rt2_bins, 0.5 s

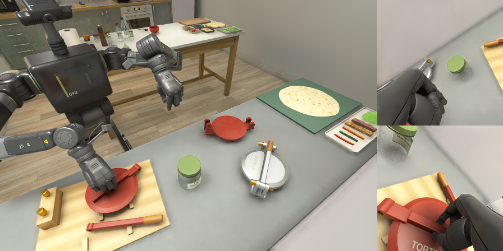R 572 -103 1012, 0 0 -100, 100 10 0, 4, tips 14 32 124, 16 57 126, 6 45 63, -10 43 55, -22 42 51. L 540 197 1189, 0 0 -100, -100 0 0, 0, tips 21 -44 80, 18 -48 125, 6 -44 74, -10 -40 66, -22 -38 60. Base. Camera 994 -103 1593, -55 48 -68, 67 75 -1

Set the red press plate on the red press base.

0 128 128 159 128 128 128 255 128 128 128 128 128 128 128 128 128 128 128 128 128 128 128 128 128 128 128 128 128 255 128 128 128 128 128 128 128 128 128 128 128 128 128 128 128 128 128 128
